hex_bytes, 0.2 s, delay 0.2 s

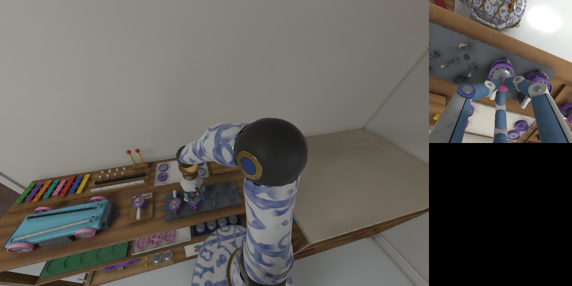R -93 604 330, -1 100 -1, -100 -1 -6, 10, tips 0 -9 146, 13 8 146, -13 8 146. Base. Camera 1484, 0 66 75, 100 0 0

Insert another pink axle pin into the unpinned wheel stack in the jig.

7FA7F984280B7FE80CFFF800800800800800800800800800800800800
